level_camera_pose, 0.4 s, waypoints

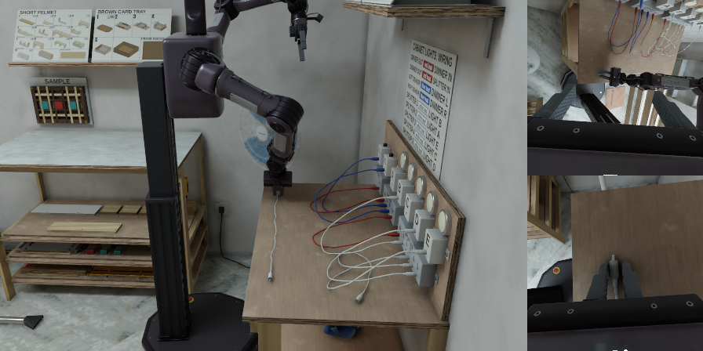R 54 747 1699, 4 84 55, 100 0 -7, 19. L 159 215 1912, 9 87 -49, -3 -49 -87, 110. Base. Camera 1622, 0 37 93, 100 1 0
R513687675504584555600500493019 L540554728509587451497451413110 B500500500

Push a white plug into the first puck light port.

R514687675504584554600500493000
